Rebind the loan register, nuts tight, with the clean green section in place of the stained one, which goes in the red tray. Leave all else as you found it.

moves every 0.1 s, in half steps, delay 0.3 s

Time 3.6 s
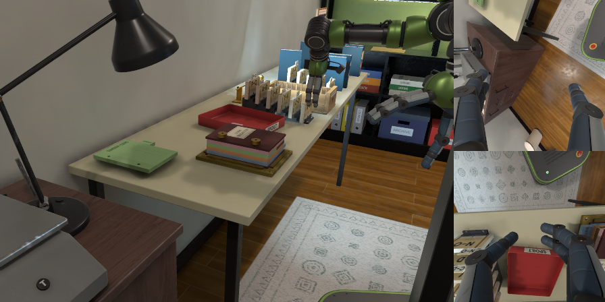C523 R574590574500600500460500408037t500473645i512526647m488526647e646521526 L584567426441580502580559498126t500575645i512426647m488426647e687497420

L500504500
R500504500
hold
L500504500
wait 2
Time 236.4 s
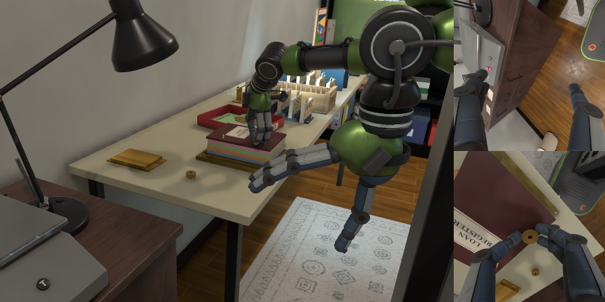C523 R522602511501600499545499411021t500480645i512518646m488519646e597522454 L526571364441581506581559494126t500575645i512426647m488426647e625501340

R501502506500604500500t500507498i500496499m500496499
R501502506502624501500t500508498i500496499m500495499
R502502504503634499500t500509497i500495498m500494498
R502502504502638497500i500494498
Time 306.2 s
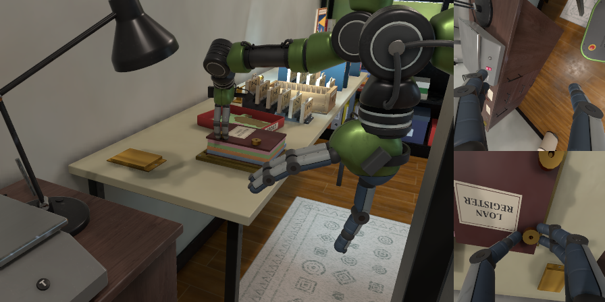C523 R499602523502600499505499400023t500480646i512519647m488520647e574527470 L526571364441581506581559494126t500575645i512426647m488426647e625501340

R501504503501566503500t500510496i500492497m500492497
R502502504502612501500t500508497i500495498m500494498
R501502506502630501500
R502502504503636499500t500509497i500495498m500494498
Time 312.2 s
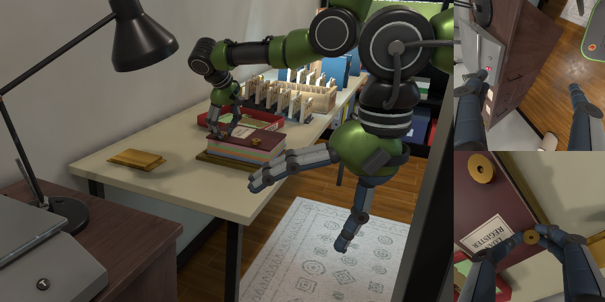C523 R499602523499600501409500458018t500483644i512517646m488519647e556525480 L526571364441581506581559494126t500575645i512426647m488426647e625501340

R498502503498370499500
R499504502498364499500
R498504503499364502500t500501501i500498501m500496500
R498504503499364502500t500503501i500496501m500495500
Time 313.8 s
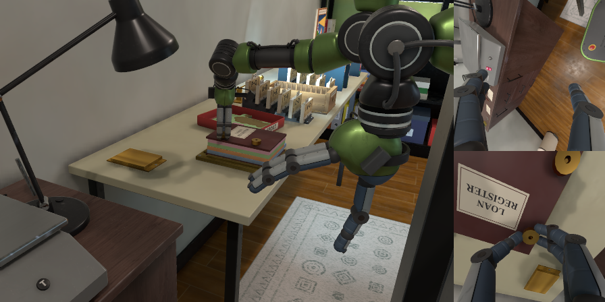C523 R499602523500600499492499400018t500482644i512516646m488517646e572527471 L526571364441581506581559494126t500575645i512426647m488426647e625501340

R501502503498636499500t500501500i500499500m500499500
R501502503498602499500t500498500i500501500m500501500
R500502504499518497500t500497500i500502500m500503500
R500504504498434499500t500496500i500503500m500503500
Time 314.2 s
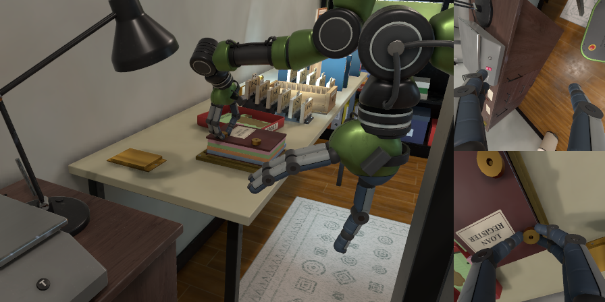C523 R499602523499600500415500447018t500483644i512517646m488518647e557525479 L526571364441581506581559494126t500575645i512426647m488426647e625501340

R500504504497382501500t500496500i500503499m500504499
R499504502497366501500i500503499
R498502503499364502500i500502500
R498504503500364500500t500503501i500496501m500496501
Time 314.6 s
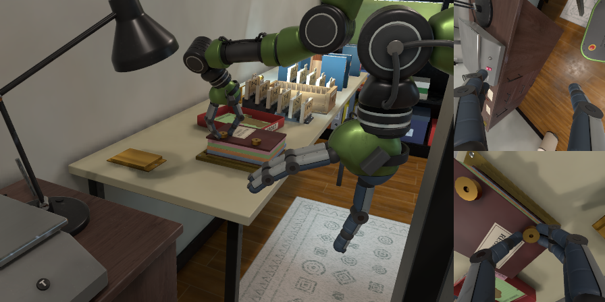C523 R499602523501600500408501460023t500480645i512520647m488520647e556525480 L526571364441581506581559494126t500575645i512426647m488426647e625501340

R498504503501364503500t500503501i500497501m500496501
R498504503501364503500t500503501i500496501
R499504502499370502500i500499500
R499504502499390502500t500504499i500496499m500496499
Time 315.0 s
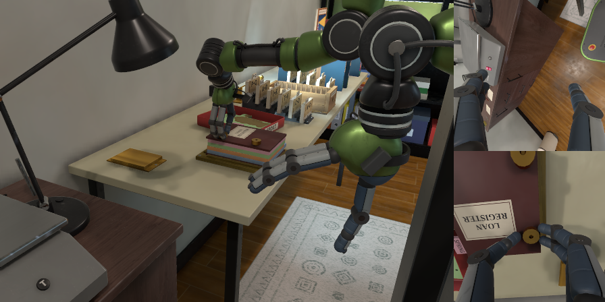C523 R499602523501600499476500403026t500479645i512521647m488522647e570527472 L526571364441581506581559494126t500575645i512426647m488426647e625501340

R499504502501460503500t500508497i500493498m500493498
R500504504501538503500t500512495i500490496m500490496
R501504503501598503500t500508497i500494498m500492497
R500502504502624501500i500496499m500493498
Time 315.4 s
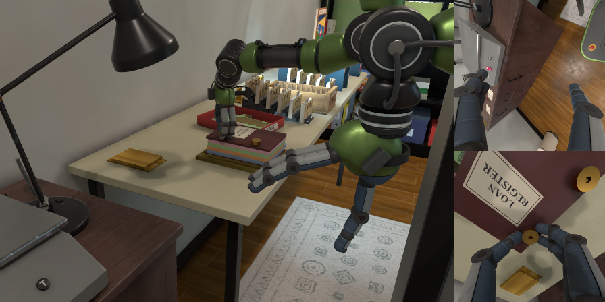C523 R499602523502600500542499409021t500481646i512519647m488519647e576527468 L526571364441581506581559494126t500575645i512426647m488426647e625501340

R500502504503634499500
R501502503501636498500t500509497i500495499m500492498
R501502503501638498500t500510497i500493498m500490497
R501502503500638500500t500509497
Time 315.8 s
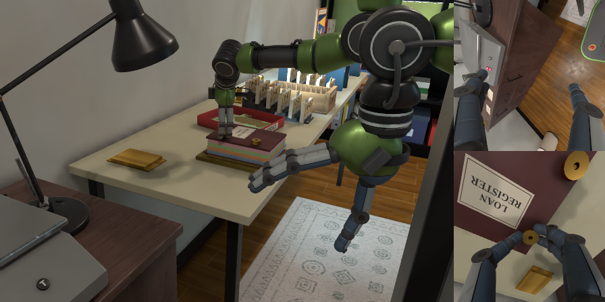C523 R499602523500600499504499400017t500482645i512515646m488518646e573527470 L526571364441581506581559494126t500575645i512426647m488426647e625501340

R501502503500638500500t500504499i500497499m500496499
R501502503498634499500t500499500i500501500m500501500
R500502504499570497500t500498500i500502500m500502500
R500502504498482499500t500496500i500503500m500503500
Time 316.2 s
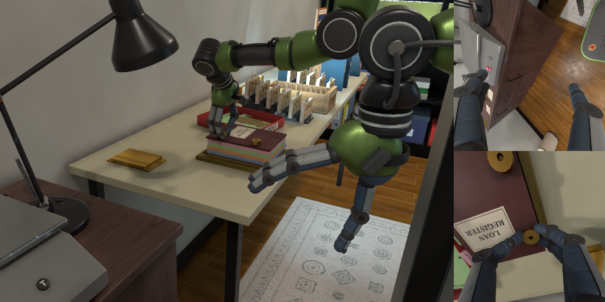C523 R499602523500600500429500429017t500483645i512516646m488519647e561526476 L526571364441581506581559494126t500575645i512426647m488426647e625501340

R498504506498406499500t500495500i500503500m500503500
R500504504497374501500t500494500i500506500m500504500
R501504503498364499500i500506500
R499502502500362500500t500501501i500499500m500497500
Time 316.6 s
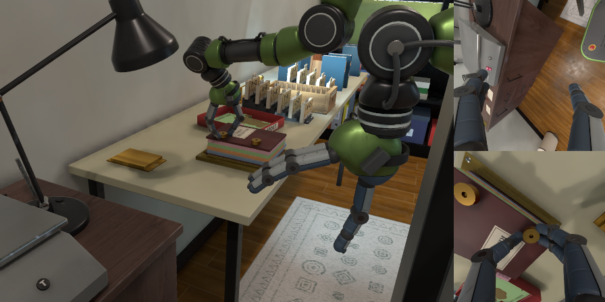C523 R499602523500600501405501469022t500481645i512519647m488521647e555525481 L526571364441581506581559494126t500575645i512426647m488426647e625501340

R498504503500362500500t500504501i500495500m500494500
R498504503499364502500i500495500
R498504503499368502500t500505500i500495500m500494500
R497504501499372502500t500502499i500499499m500498499
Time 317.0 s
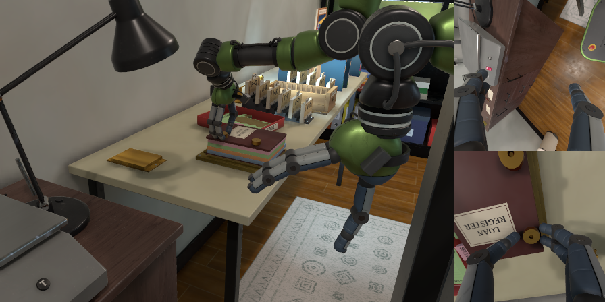C523 R499602523501600499455500411031t500476645i512524647m488524647e565526474 L526571364441581506581559494126t500575645i512426647m488426647e625501340

R499504502501396503500t500505498i500497499m500496498
R500504504501436503500t500509496i500494498m500493497
Rt500510496i500493498m500492497
Rt500511496i500492497m500491497
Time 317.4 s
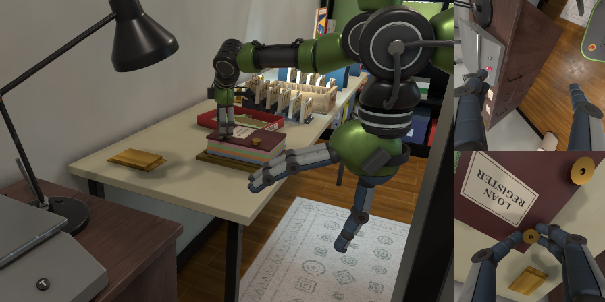C523 R499602523502600500541499409020t500481646i512518646m488518647e577527468 L526571364441581506581559494126t500575645i512426647m488426647e625501340

R501502503t500509497
hold
R501502503497518501500i500493498
R502502504497556501500t500506498i500496499m500493498
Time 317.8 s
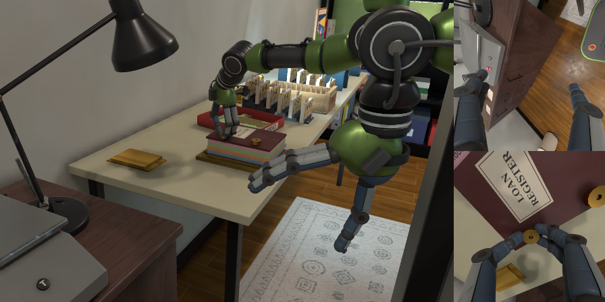C523 R498602523501600501558500419017t500483644i512517646m488518646e578527467 L526571364441581506581559494126t500575645i512426647m488426647e625501340

R502502504500592500500
R502502504502618501500m500494498
R502502504503630499500
R502502504503636499500t500507498i500495499m500493498
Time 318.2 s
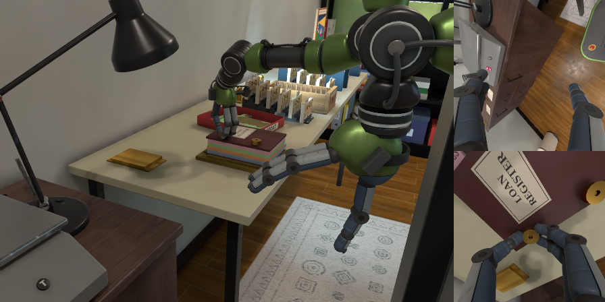C523 R499602523501600499542499409017t500483645i512517646m488517646e576527468 L526571364441581506581559494126t500575645i512426647m488426647e625501340

R502502504501638498500t500506498i500496499m500494498
R502502501501638498500t500507498i500495498m500492498
R502502501500638500500t500505498i500496498m500494498
R502502501498636499500t500502500i500499500m500498500
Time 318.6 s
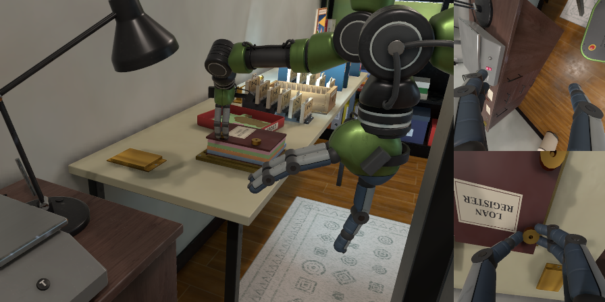C523 R499602523500600500476500403018t500483645i512517646m488518646e569527472 L526571364441581506581559494126t500575645i512426647m488426647e625501340

R501502503498616499500t500499500i500501500m500501500
R500502504498536499500t500497500i500502500m500502500
R498502506498456499500t500496500i500504500m500503500
R503504502500496500500t500495500i500505500m500504499
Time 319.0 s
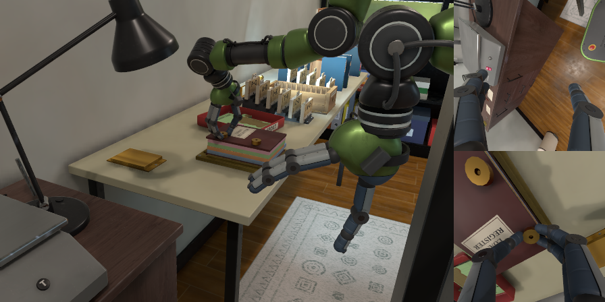C523 R499602523499600501412500453018t500483645i512517646m488518647e557525479 L526571364441581506581559494126t500575645i512426647m488426647e625501340

Rt500495500i500505500m500504499
Ri500504500m500504499
Rt500497500
Ri500501500
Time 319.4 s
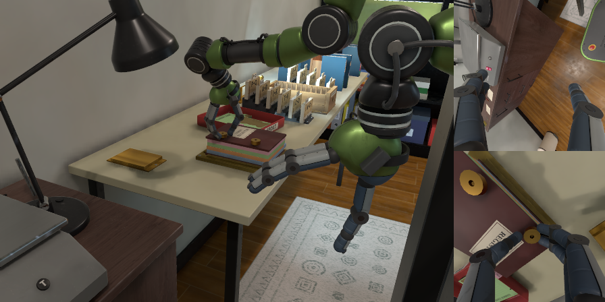C523 R500602523500600500408500460026t500479645i512521646m488522647e556525480 L526571364441581506581559494126t500575645i512426647m488426647e625501340

R499504502499500502500m500499500
R496504502
R496504502497486501500
R495504504497456501500
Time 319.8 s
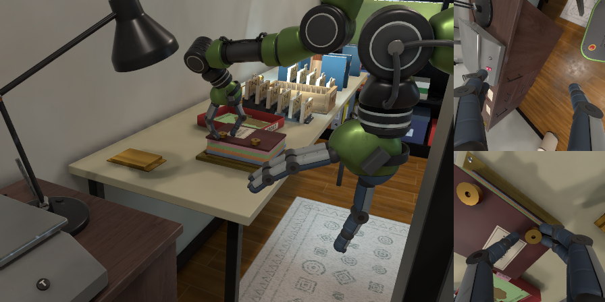C523 R500602523500600501404501473033t500475645i512525646m488525646e555525481 L526571364441581506581559494126t500575645i512426647m488426647e625501340

R498504503499424502500
R500504504499406502500
R502502504502400501500
R500502504502400501500
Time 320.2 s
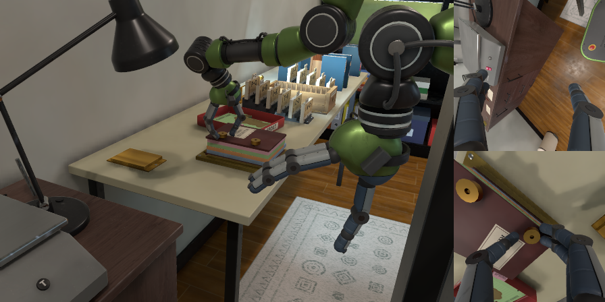C523 R499602523500600499409500459033t500475645i512525646m488524646e557525479 L526571364441581506581559494126t500575645i512426647m488426647e625501340

R500504504502400501500
R498504503500400500500
R500504504502412501500
R501504503502444501500
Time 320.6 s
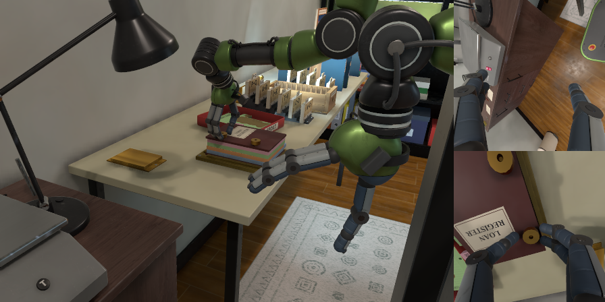C523 R499602523500600499442499419033t500475645i512525646m488524646e563526475 L526571364441581506581559494126t500575645i512426647m488426647e625501340

R501504503
hold
Rt500505500i500494500m500494500
Rt500503500i500498500m500499500
